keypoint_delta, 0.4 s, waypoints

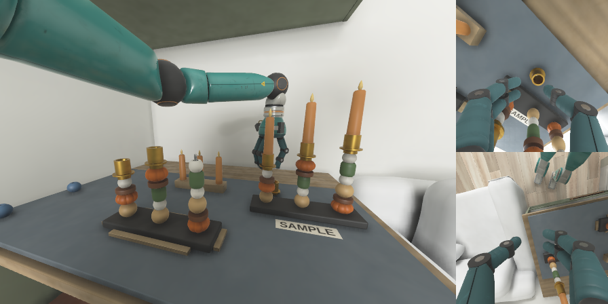R 254 -49 56, 1 100 0, -91 1 42, 34, tips 0 -26 146, 12 25 147, -12 25 147. L 136 132 469, 0 100 -1, 92 1 39, 36, tips 0 27 145, 12 -26 146, -12 -26 146. Base. Head 46 11. Camera 245, 0 19 98, 100 0 0

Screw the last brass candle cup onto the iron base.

R500500500495500502503500498t500501500i500500500m500500500 L518509502501499511500500494t500500500i500500500m500500500
